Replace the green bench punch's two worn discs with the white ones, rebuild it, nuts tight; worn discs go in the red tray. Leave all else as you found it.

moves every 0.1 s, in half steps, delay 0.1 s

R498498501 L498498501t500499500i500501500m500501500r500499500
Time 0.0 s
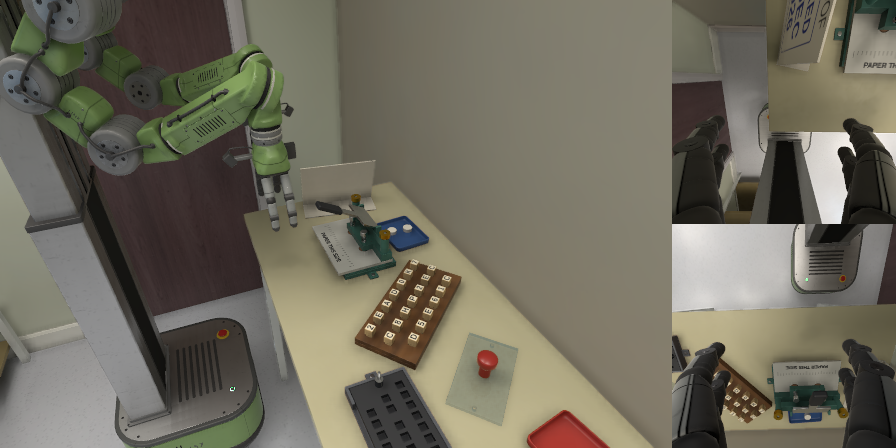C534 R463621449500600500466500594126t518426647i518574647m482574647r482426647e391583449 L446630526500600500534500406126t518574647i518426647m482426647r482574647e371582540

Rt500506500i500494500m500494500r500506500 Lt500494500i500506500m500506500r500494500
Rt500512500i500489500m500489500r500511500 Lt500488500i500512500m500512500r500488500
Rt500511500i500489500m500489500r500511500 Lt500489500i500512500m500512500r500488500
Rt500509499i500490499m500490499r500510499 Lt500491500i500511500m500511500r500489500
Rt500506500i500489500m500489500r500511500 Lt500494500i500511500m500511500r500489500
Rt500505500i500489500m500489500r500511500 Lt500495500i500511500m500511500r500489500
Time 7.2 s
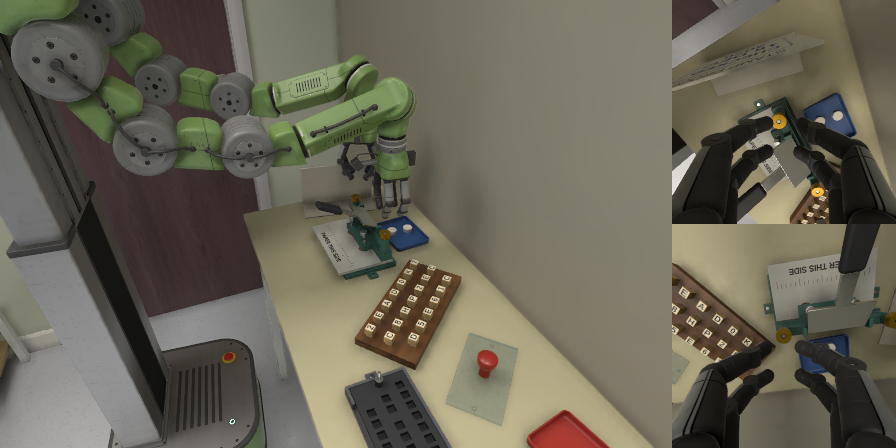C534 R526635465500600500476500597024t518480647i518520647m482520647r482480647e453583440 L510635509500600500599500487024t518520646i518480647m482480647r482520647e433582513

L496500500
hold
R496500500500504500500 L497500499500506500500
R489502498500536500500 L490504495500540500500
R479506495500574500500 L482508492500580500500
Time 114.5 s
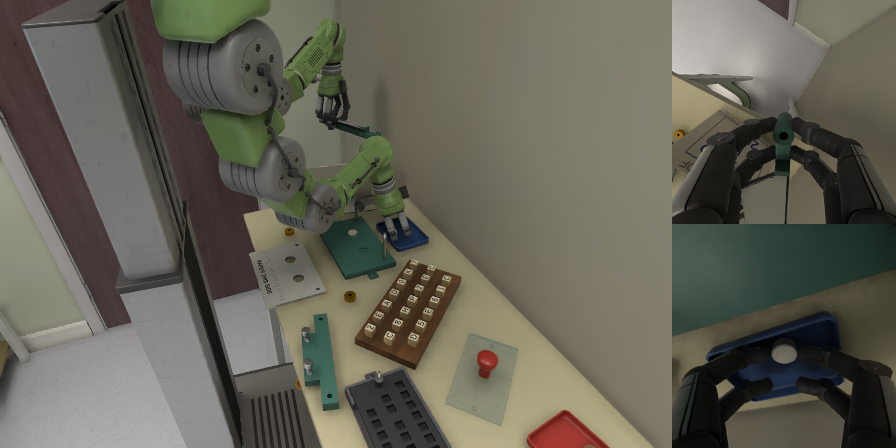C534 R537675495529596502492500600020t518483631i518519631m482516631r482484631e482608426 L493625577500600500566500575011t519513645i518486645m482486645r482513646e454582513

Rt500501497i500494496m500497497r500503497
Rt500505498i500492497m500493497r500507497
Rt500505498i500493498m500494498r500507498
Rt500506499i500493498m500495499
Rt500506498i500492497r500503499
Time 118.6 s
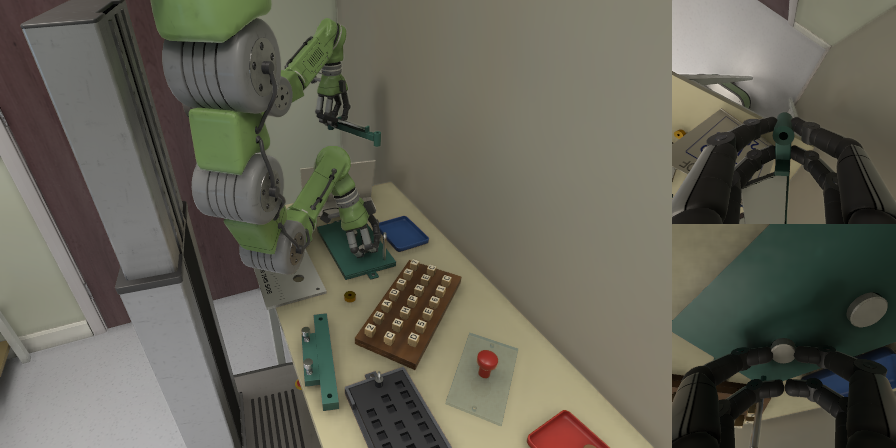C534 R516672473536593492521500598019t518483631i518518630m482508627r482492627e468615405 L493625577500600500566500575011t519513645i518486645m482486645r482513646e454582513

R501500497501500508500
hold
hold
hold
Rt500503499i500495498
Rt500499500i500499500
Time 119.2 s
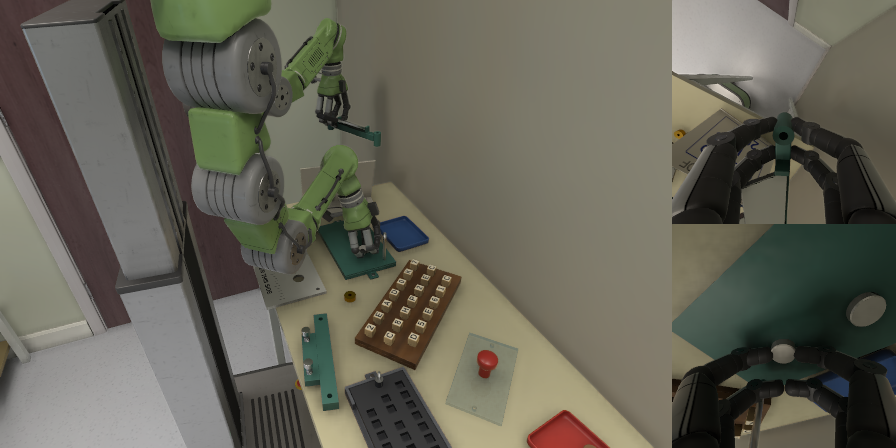C534 R516672473530595493521500598019t518483631i518518630m482508627r482492627e469615405 L493625577500600500566500575011t519513645i518486645m482486645r482513646e454582513

Ri500501500m500501500r500499500
Rt500498500i500502500m500502500r500498500
R499496498t500498500i500503500m500503500r500497500
R499490498t500497500i500503500m500504500r500496500
R497478499t500493500i500508500m500512502r500488502
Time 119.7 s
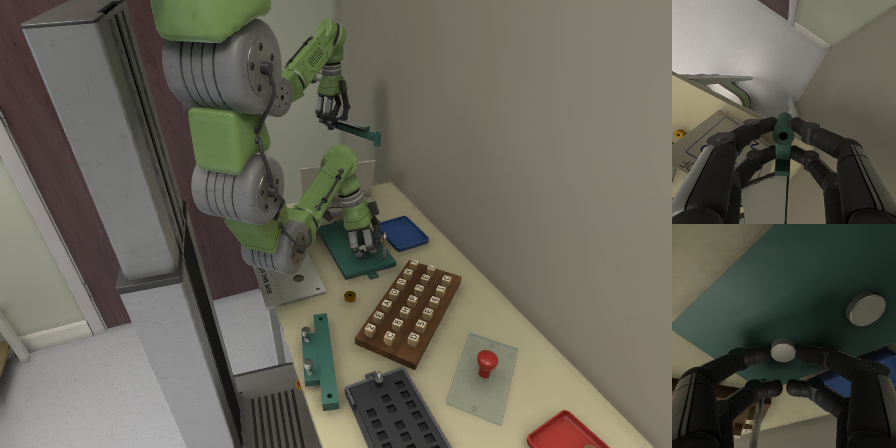C534 R516672473530595493521500598025t518479631i518520631m482511627r482489627e469615405 L493625577500600500566500575011t519513645i518486645m482486645r482513646e454582513

R497468497t500495500i500506500m500513503r500487503
R499460496i500503500m500511503r500489503
R499460498
R499474498m500503501r500497501
Rt500501500
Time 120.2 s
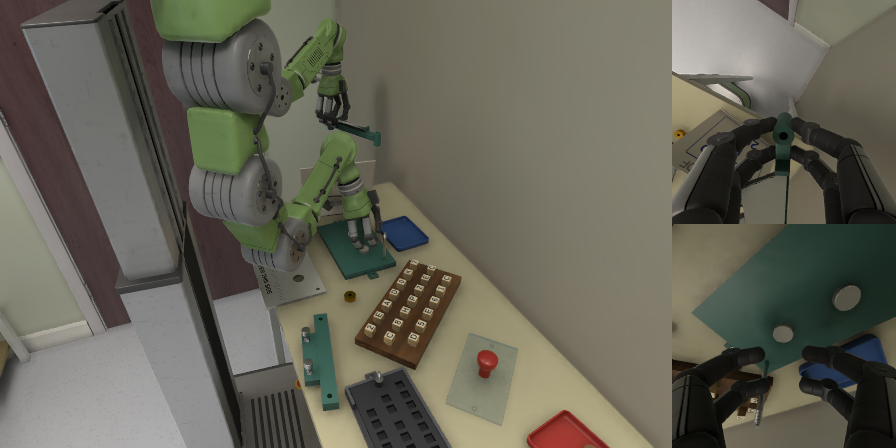C534 R516663473530595494521500598035t518474631i518526631m482524630r482476630e469614405 L493625577500600500566500575011t519513645i518486645m482486645r482513646e454582513

hold
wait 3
Rt500497502i500503502m500504503r500496503
Rt500479509i500520510m500521511r500479511
Rt500451508i500549510m500550510r500450510
Rt500435496i500566498m500566497r500434497
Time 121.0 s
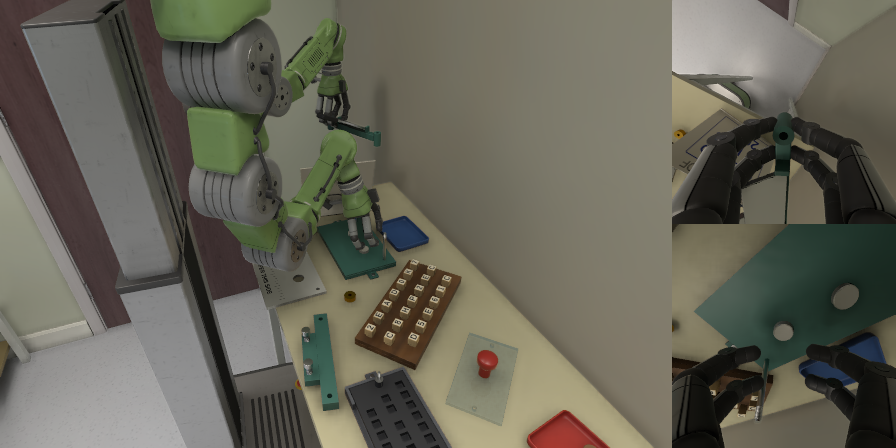C534 R516663473530595493521500598058t518462638i518537638m482537639r482463638e469614406 L493625577500600500566500575011t519513645i518486645m482486645r482513646e454582513

Rt500446487i500556487m500556487r500444487
Rt500471487i500532486r500468486
hold
hold
hold
R499476498t500505504i500493504m500494503r500507504
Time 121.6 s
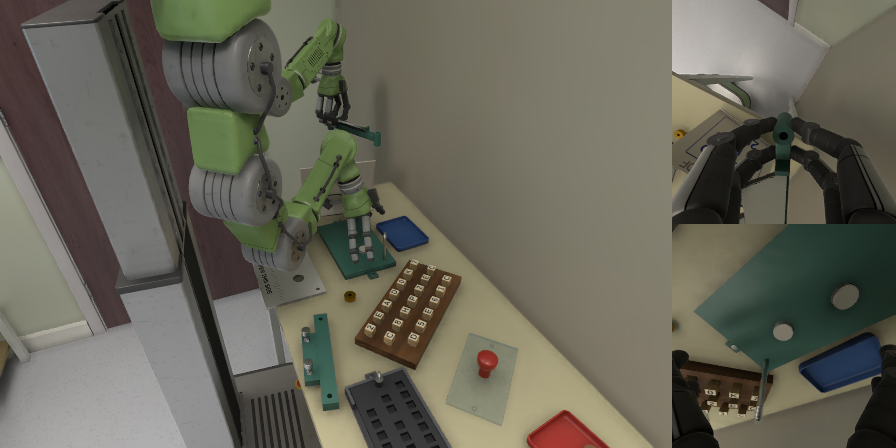C534 R516663473530595493521500598126t518399627i518602629m482602629r482399629e469614406 L493625577500600500566500575011t519513645i518486645m482486645r482513646e454582513

R499454496500496500500t500511509i500487508m500488507r500513508
R503442486501472504500t500511509i500487508m500487508r500513508
R508446471501446508500t500511508i500489507m500489507r500507504
R516464451500426511500t500504502i500495502m500495503r500504502
R522486434496414512500t500500501i500499501m500499501r500501501
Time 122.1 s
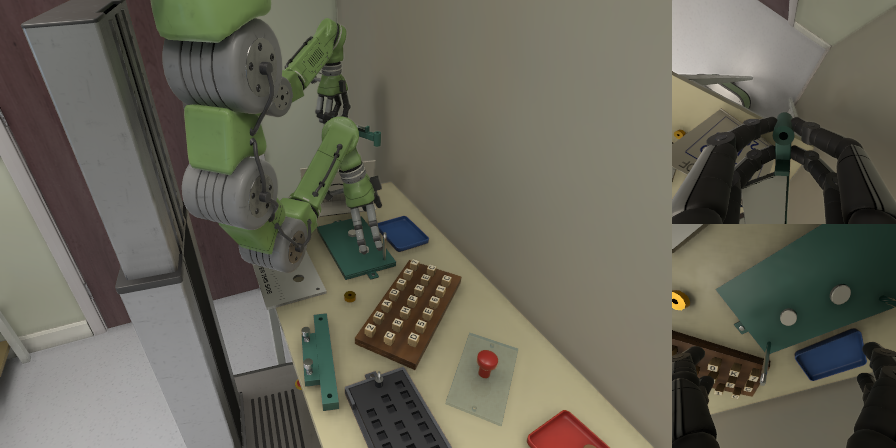C534 R517652469527596502494500600126t518413638i518587638m482587638r482412637e467612399 L493625577500600500566500575011t519513645i518486645m482486645r482513646e454582513

R524502427494410513500t500498499i500501500m500500501r500499500
R525510429493408511500t500502501i500495503m500495503r500504502
R525516431491408510500t500503502i500499501m500498501r500501501
R526516433488408509500t500502501i500498501m500497501r500502501
R526516433487408505500t500504502i500495502m500493503r500506503
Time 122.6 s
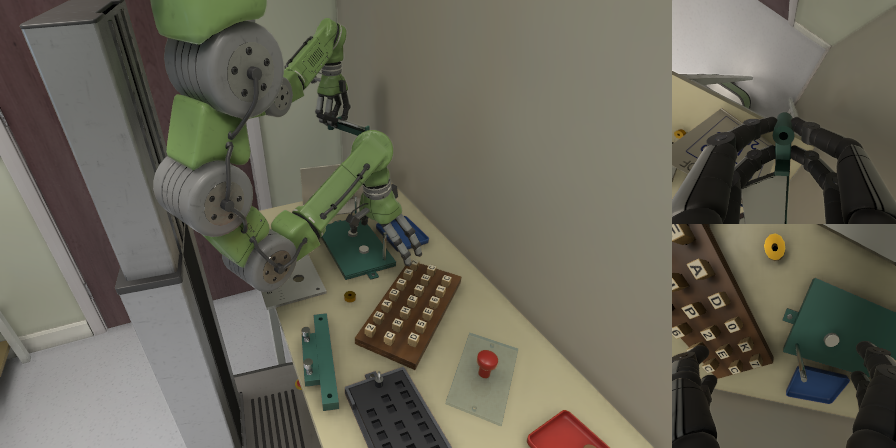C534 R524653451509599512422500562126t518414639i518585640m482584640r482414639e464611393 L493625577500600500566500575011t519513645i518486645m482486645r482513646e454582513

R523516431486408503500t500499500i500501500m500501500r500499500
R523516431486408503500t500502501i500496502m500497502r500503502
R522516432485410501500t500506503i500491504m500493503r500508504
R518512444489424498500t500500501i500501500m500502499r500499500
R512508459490444497500t500498499r500497499
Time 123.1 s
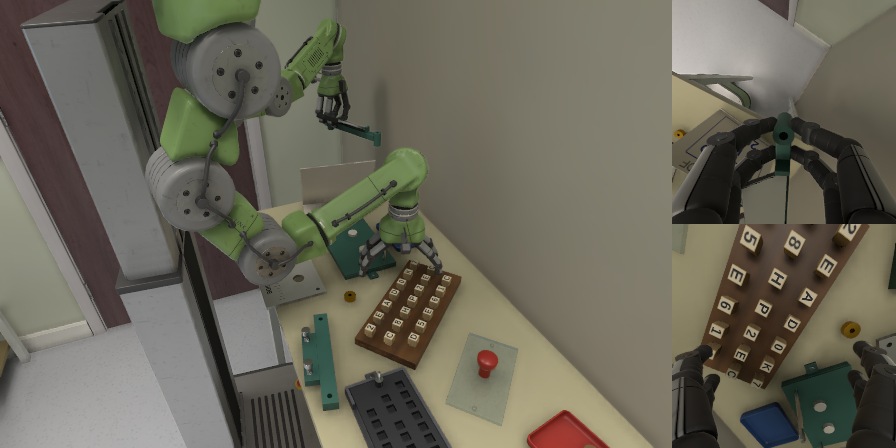C534 R530658434499600503401499485126t518419641i518578643m482578643r482420642e465607393 L493625577500600500566500575011t519513645i518486645m482486645r482513646e454582513

R506504476495468498500
R501502491t500499499
Ri500501499
hold
hold
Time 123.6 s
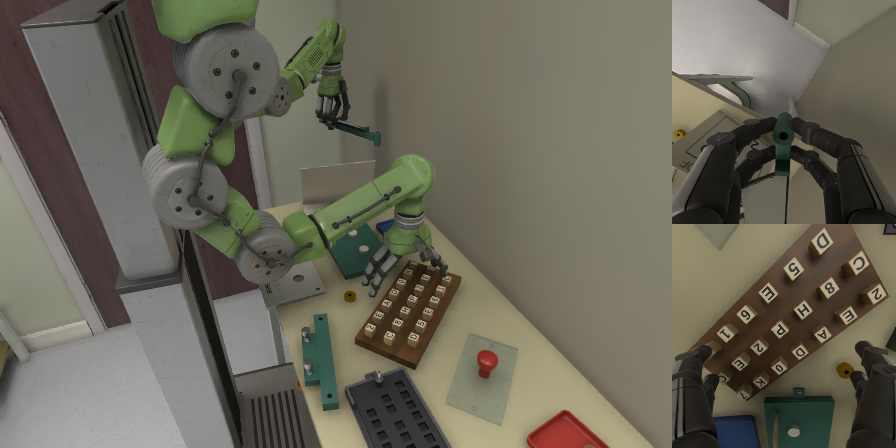C534 R532659430500600500406500465126t518415640i518584640m482584640r482415641e465607393 L493625577500600500566500575011t519513645i518486645m482486645r482513646e454582513

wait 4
B498502500
B491506500
B482513500
R492496501499500498500 B472521500
B463527500
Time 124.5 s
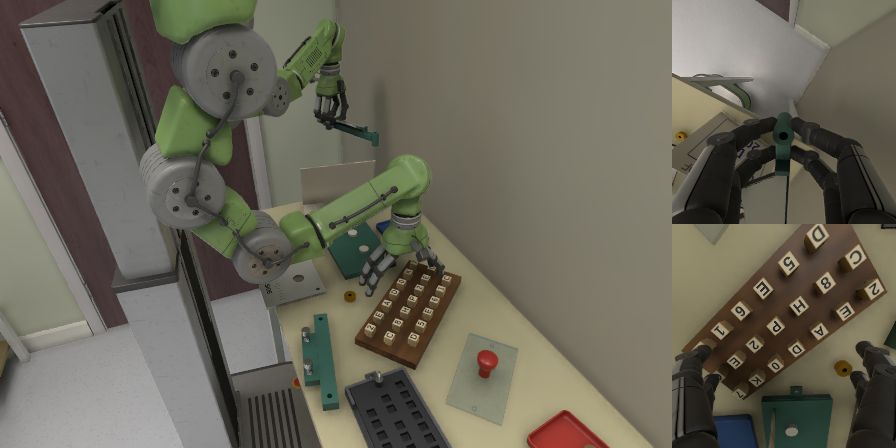C534 R527659432499600501406499465126t518415640i518585640m482584640r482415641e456607396 L488625579499600500567500575011t519513645i518486645m482486645r482513646e446582516

B456532500
B451536500
B448539500
B447539500
B447538500
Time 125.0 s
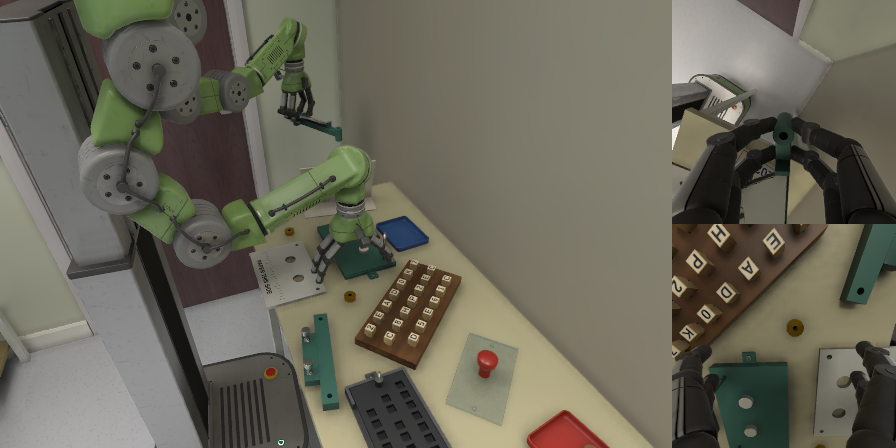C534 R497659444500600500406500465126t518415640i518585640m482584640r482415641e427607408 L458625591500600500566500575011t519513645i518486645m482486645r482513646e416582529

B449537500
B453535500
B459531500
B466525500
B475518500
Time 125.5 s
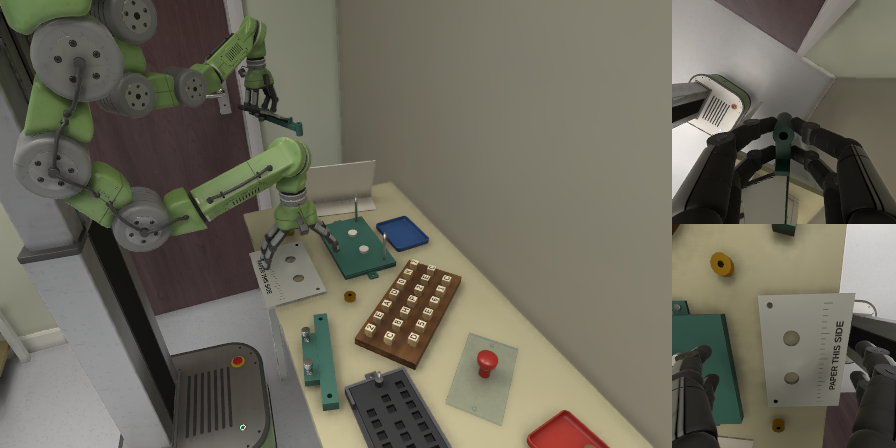C534 R470659455500600500406500465126t518415640i518585640m482584640r482415641e403607418 L431625602500600500567500575011t519513645i518486645m482486645r482513646e393582538

B484512501
hold
hold
hold
hold
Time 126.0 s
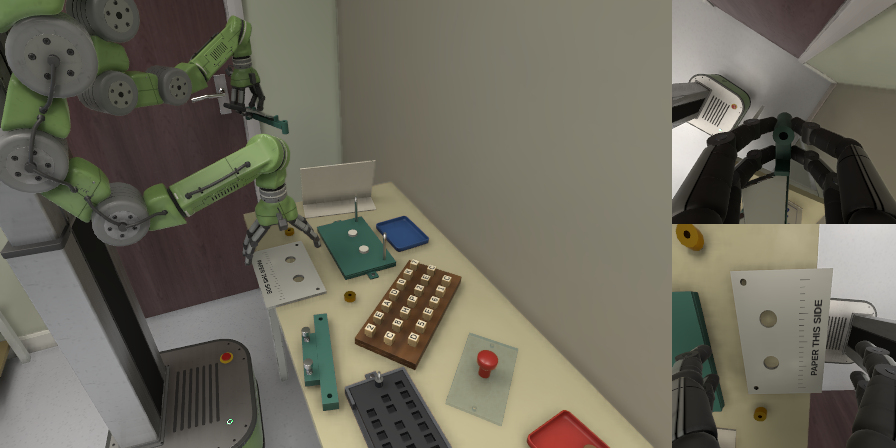C534 R462659458500600500406500465126t518415640i518585640m482584640r482415641e395607421 L423625605500600500566500575011t519513645i518486645m482486645r482513646e384582541

hold
Lt500471484i500541474m500545463r500454462
hold
hold
hold
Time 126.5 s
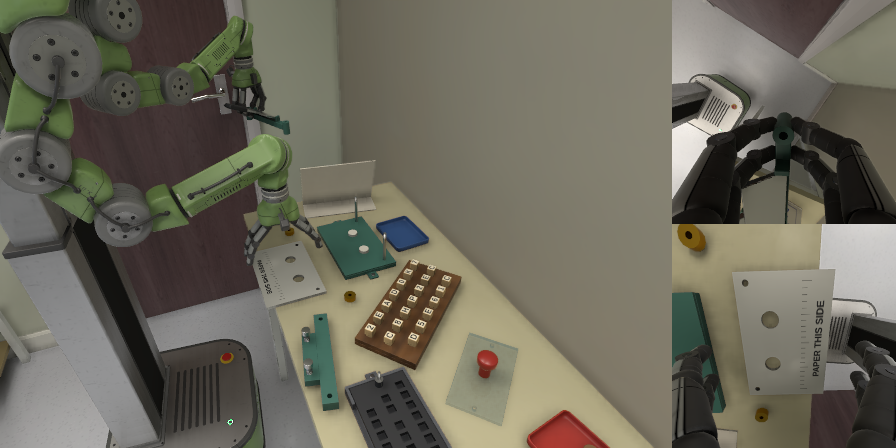C534 R461659458500600500406500465126t518415640i518585640m482584640r482415641e395607421 L422625606500600500566500575011t519513645i518486645m482486645r482513646e384582541

hold
R497518497
R493538498
R491550499
R495552498
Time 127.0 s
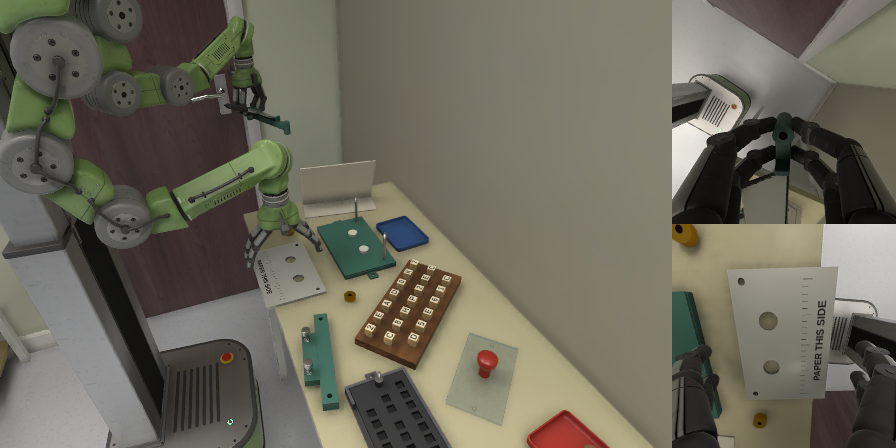C534 R461664458500600500406500465126t518415640i518585640m482584640r482415640e394609421 L423625605500600500566500575011t519513645i518486645m482486645r482513646e384582541

R497546497
R499536498
R499526498
R499518498
hold
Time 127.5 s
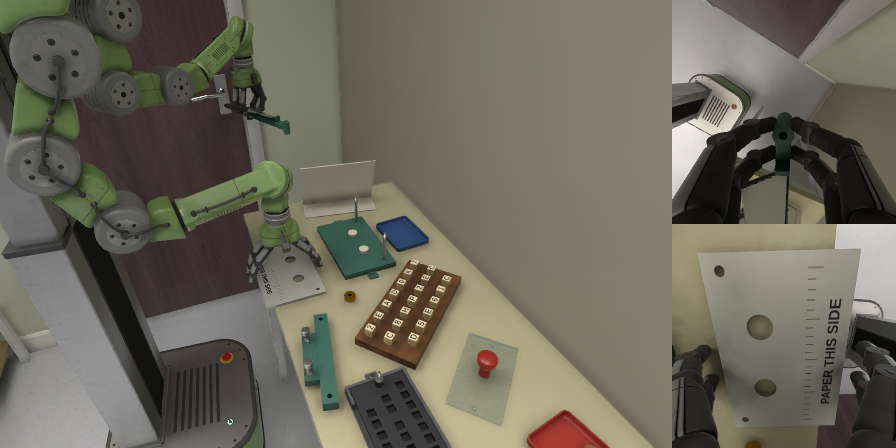C534 R461675458500600500406500465126t518415640i518585640m482584640r482415640e394611420 L423625605500600500566500575011t519513645i518486645m482486645r482513646e384582541

hold
hold
hold
R499500498t500503502i500498501m500498501r500504502
Rt500508506i500492505m500492505r500510506
Rt500512507i500489507m500489507r500513506
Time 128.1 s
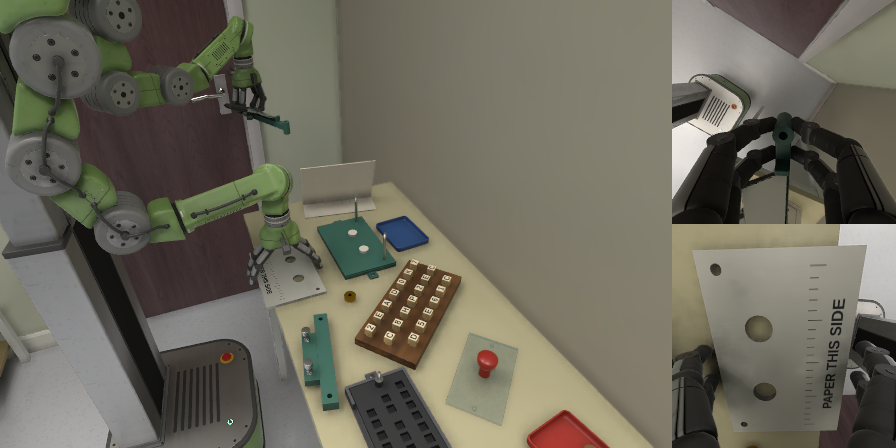C534 R461675458500600500406500465126t518417641i518584640m482584641r482417641e394611420 L423625605500600500566500575011t519513645i518486645m482486645r482513646e384582541

Rt500511504i500490505m500489505r500512504
Ri500499500m500499500r500502501
Rt500506502i500489504m500488504r500511505
Rt500513505i500477507m500476507r500524508
Rt500519506i500467508m500466508r500534508
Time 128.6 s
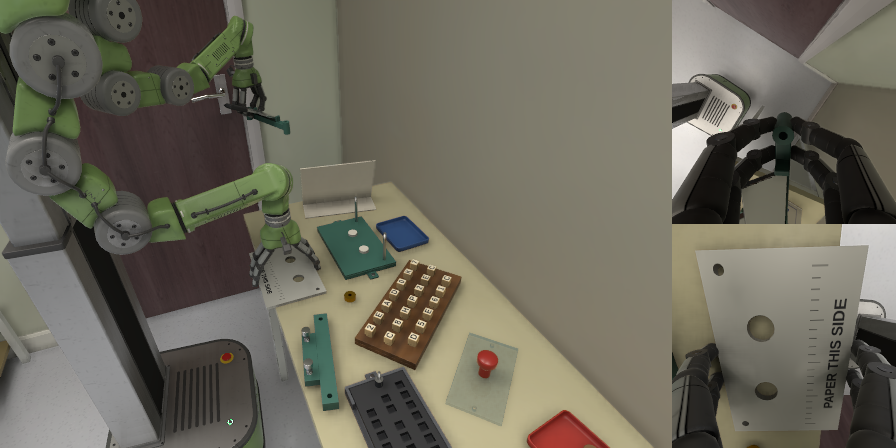C534 R461675459501600500406501465126t518422644i518579643m482579643r482421644e394611420 L423625605500600500566500575011t519513645i518486645m482486645r482513646e384582541

Rt500520506i500470508m500469508
Ri500471507
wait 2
Li500542473
hold
R497502497
R497494497
R497486497
R499468498
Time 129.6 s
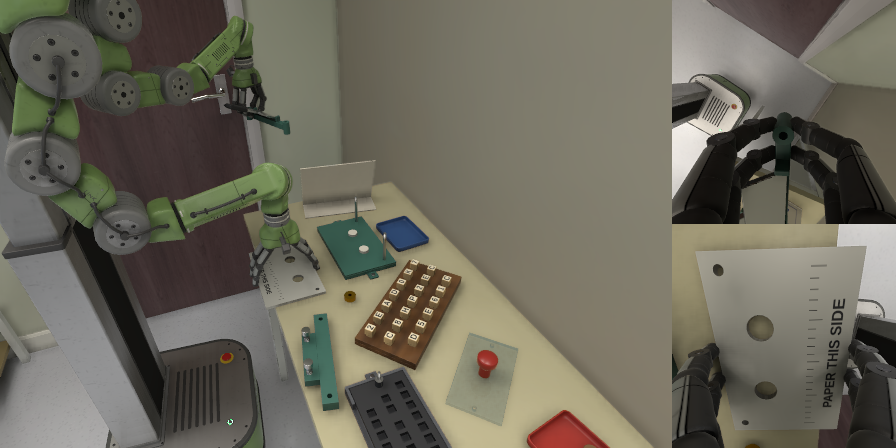C534 R461675458500600500406500465126t518422644i518577644m482577644r482422644e393611420 L423625605500600500566500575011t519513645i518486645m482486645r482513646e384582541

R499452498
R499432498
R504420500
R523420511
R546428526
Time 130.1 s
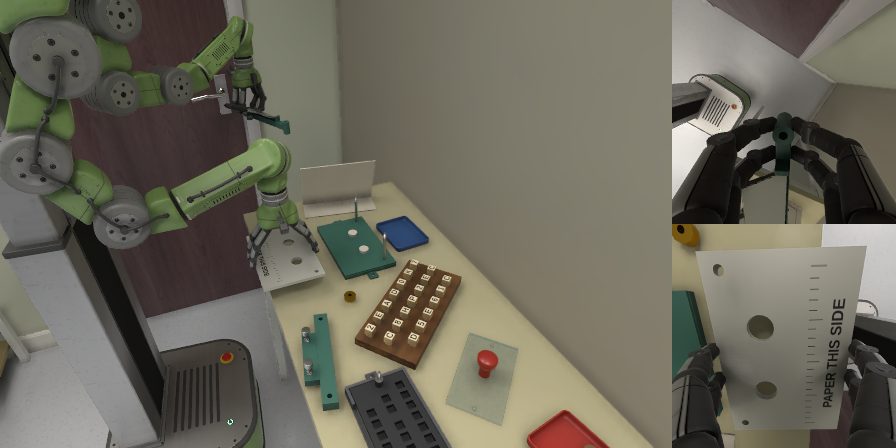C534 R462659459500600500406500465126t518422644i518577644m482577644r482422644e394608421 L423625605500600500566500575011t519513645i518486645m482486645r482513646e384582541

R570442538
R583456544
R588464546
R588468546
R585472545
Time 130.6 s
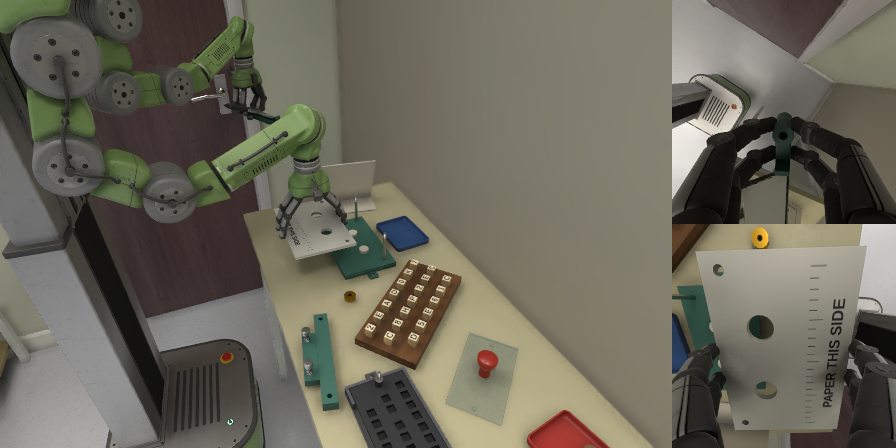C534 R484646471499600500406499465126t518422644i518577644m482577644r482422644e419600434 L423625606500600500566500575011t519513645i518486645m482486645r482513646e384582541

R581476545501500497500
R570488538
R556502530
R536512516
R517516506
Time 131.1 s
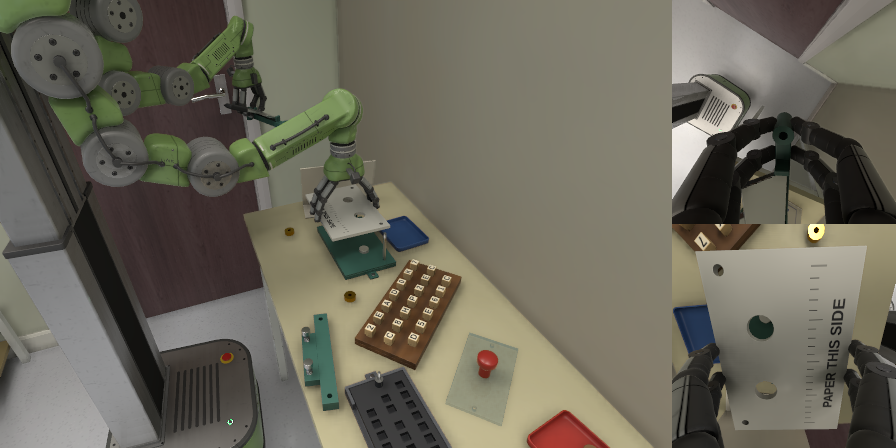C534 R501645481500600499406499465126t518422644i518577644m482577644r482422644e435593443 L423625606500600500566500575011t519513645i518486645m482486645r482513646e384582541

R503518501
R499514498
hold
hold
hold
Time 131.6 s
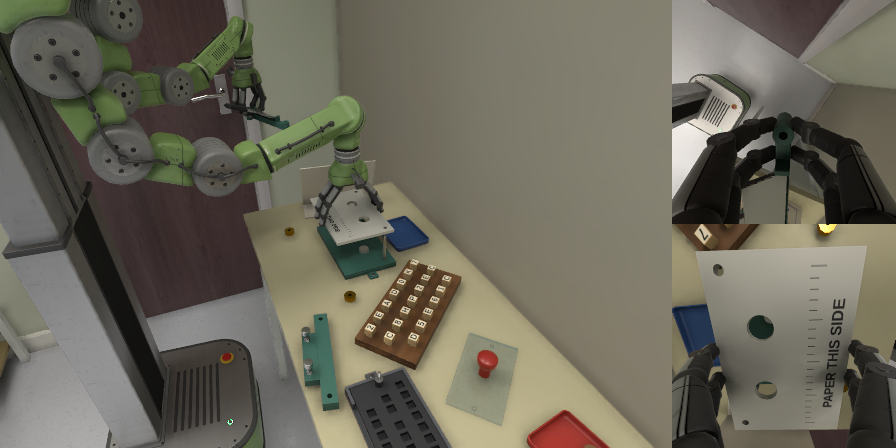C534 R502648482500600500406500465126t518422644i518577644m482577644r482422644e435595444 L423625605500600500566500575011t519513645i518486645m482486645r482513646e384582541

hold
R497500497
R497504497
R497508497
R497508499
R497508499
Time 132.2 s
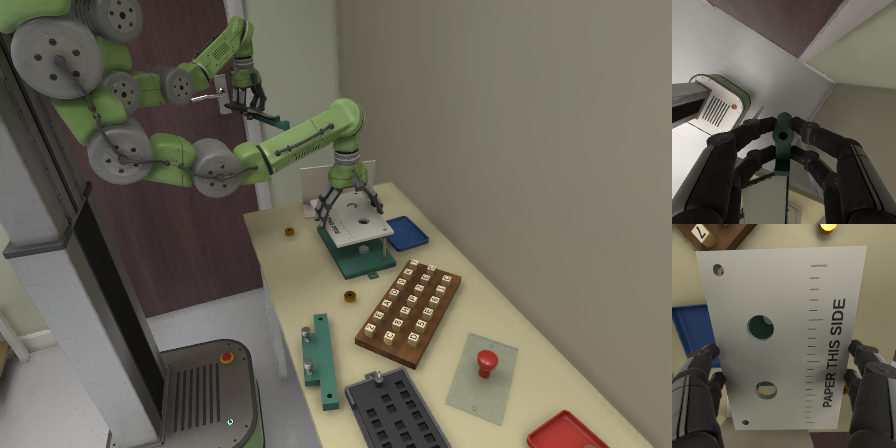C534 R502650482500600500406500465126t518422644i518577644m482577644r482422644e435595443 L423625605500600500566500575011t519513645i518486645m482486645r482513646e384582541

R499506498
R501504497499500503500
R504500499497500510500
R504498499495500515500
R504500499
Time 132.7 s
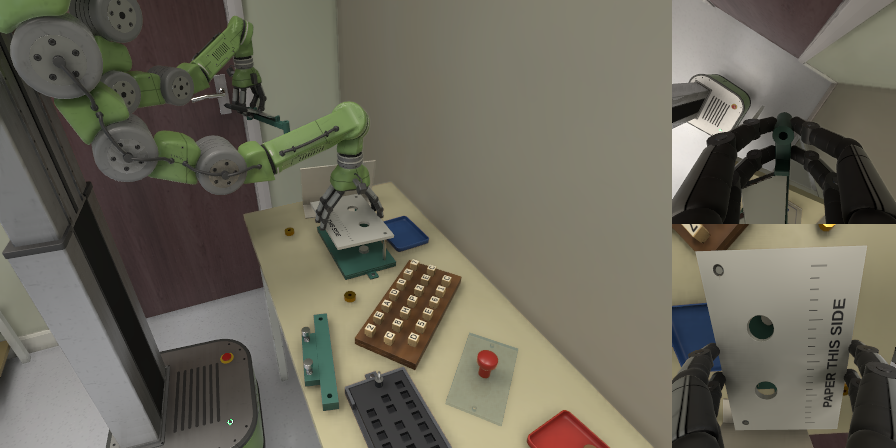C534 R503652482494600498406494465126t518423645i518578644m482578644r482423645e439593445 L423625605500600500566500575011t519513645i518486645m482486645r482513646e384582541

R501506497
R499508496501500497500
R497508497502500495500
R497508497504500492500
R495510498505500490500t500520506m500468508r500531508
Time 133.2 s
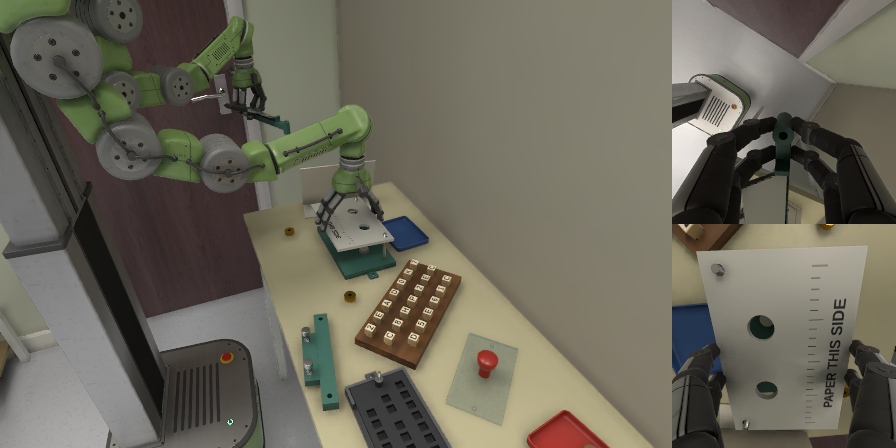C534 R503654482495600498406495465126t518423645i518578644m482578644r482423645e438594445 L423625605500600500566500575011t519513645i518486645m482486645r482513646e384582541

R494508496505500490500
hold
hold
R499498498
hold
